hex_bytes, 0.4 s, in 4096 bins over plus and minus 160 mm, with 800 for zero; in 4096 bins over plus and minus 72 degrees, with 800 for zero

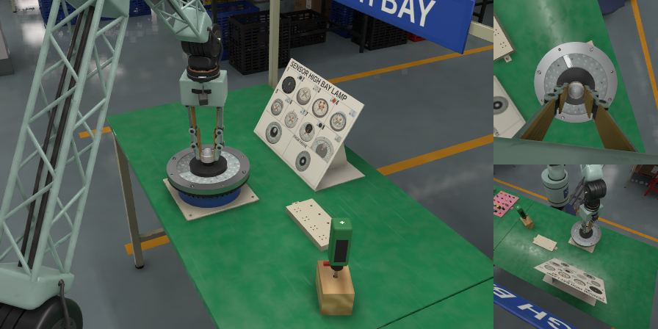R -121 769 1267, 0 100 0, -99 0 10, 40. Camera 913, 0 54 84, 100 1 0

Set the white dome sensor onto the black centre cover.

7FA8007FA8007FD806AFD
